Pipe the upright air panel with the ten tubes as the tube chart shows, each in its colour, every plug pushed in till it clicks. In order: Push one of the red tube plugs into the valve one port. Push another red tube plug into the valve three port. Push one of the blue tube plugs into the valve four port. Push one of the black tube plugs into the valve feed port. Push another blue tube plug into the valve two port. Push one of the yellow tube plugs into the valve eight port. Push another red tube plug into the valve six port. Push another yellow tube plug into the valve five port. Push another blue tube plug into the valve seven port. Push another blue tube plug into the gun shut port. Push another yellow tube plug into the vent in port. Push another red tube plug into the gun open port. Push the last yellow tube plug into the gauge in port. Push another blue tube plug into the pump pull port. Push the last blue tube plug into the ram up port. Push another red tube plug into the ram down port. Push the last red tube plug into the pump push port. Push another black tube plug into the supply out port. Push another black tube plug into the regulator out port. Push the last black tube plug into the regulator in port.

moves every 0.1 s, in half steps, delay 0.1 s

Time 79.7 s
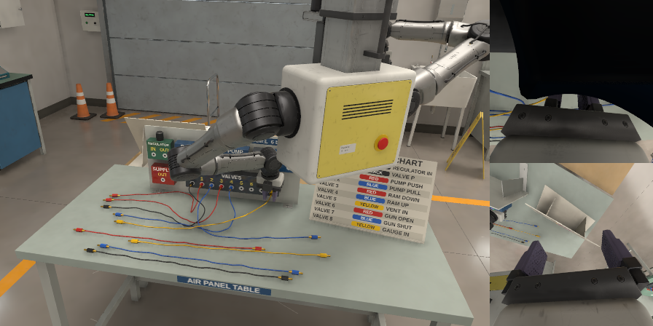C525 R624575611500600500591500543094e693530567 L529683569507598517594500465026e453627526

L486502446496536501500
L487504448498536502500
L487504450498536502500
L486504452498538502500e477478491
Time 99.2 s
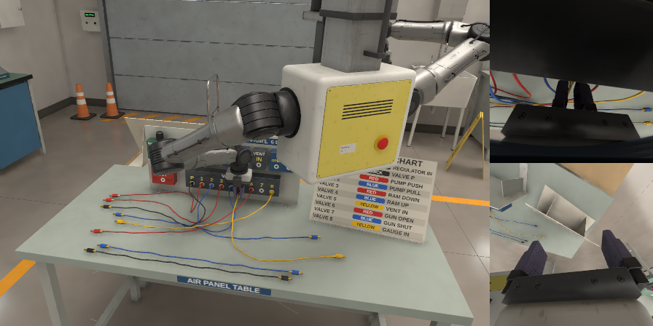C525 R624575611500600500591500543094e693530567 L499686578501600506599500483013e441619519

L502498511504498499500
L502496511511498498500
L501494515515500497500
L502494519517500498500
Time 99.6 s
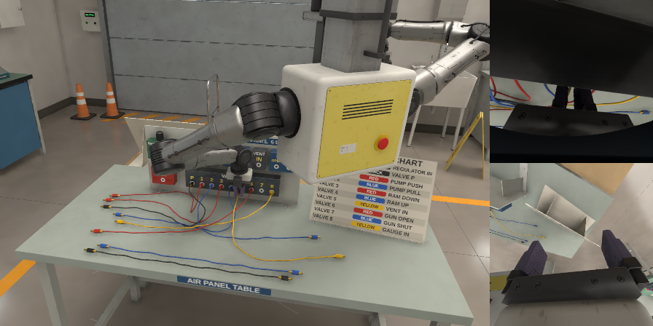C525 R624575611500600500590500543094e693530567 L499686580502599510599500484013e442619520

L501496521517500498500
L503496521515500499500
L503494523511500498500
L504494528509500498500
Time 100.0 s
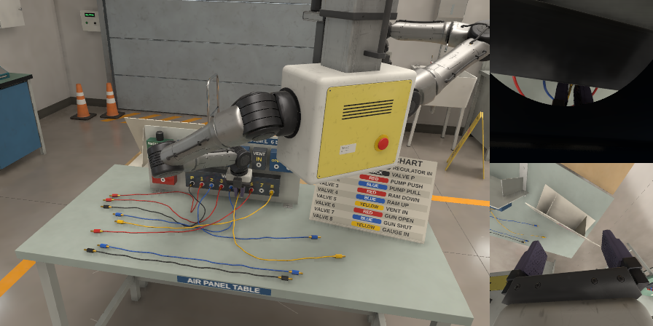C525 R624575611500600500590500543094e693530567 L499686581503598519599500484013e441620517

L503494531
hold
hold
L500494516504500501500
